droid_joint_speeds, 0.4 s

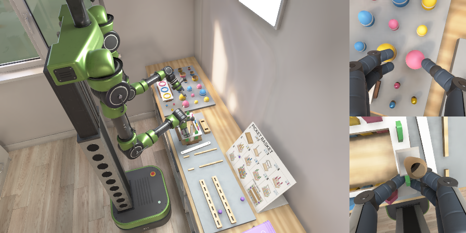R joints -29 -5 95 24 -65 112, 438 -15 873, 21 -13 -97, -7 -99 12, 5, tips 0 -13 145, 12 9 147, -12 10 147. L joints 27 0 92 40 -82 57, 530 367 904, 45 18 -87, 16 -98 -12, 43, tips 0 31 145, 12 -30 146, -12 -29 146. Torso joints 769. Base. Camera 178 -983 2070, 13 69 -71, 96 -26 -7

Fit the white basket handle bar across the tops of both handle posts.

[0.03, 0.02, 0.50, -0.03, -0.51, 0.19, 0.70, 0.000, -0.036, 0.000, 0.000, 0.041, 0.000, 0.000, 0.041, 0.000, 0.00, 0.00, 0.00, 0.00, 0.00, 0.00, 0.65, 0.000, 0.000, 0.000, 0.000, 0.000, 0.000, 0.000, 0.000, 0.000, 0.000, 0.000, 0.000, 0.000]
